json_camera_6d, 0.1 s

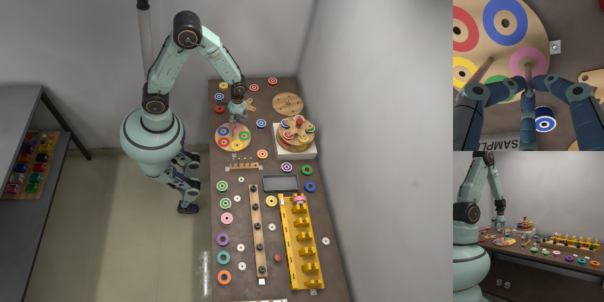R 51 -163 1536, -1 53 84, 58 -69 44, 9, tips 0 -12 146, 11 6 146, -11 6 146. Base. Camera 1290, 0 -54 -84
{"arm": {"position": [0.051, -0.163, 1.536], "rotation": [-0.818, -0.489, 0.304, 0.576, -0.689, 0.440], "gripper": 0.009, "thumb": [0.000, -0.012, 0.146], "index": [0.011, 0.006, 0.146], "middle": [-0.011, 0.006, 0.146]}, "base": [0.000, 0.000, 0.000]}

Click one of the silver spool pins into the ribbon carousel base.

{"arm": {"position": [0.051, -0.163, 1.536], "rotation": [-0.818, -0.489, 0.304, 0.576, -0.689, 0.440], "gripper": 0.013, "thumb": [0.000, -0.015, 0.146], "index": [0.013, 0.008, 0.146], "middle": [-0.012, 0.007, 0.146]}, "base": [0.000, 0.000, 0.000]}
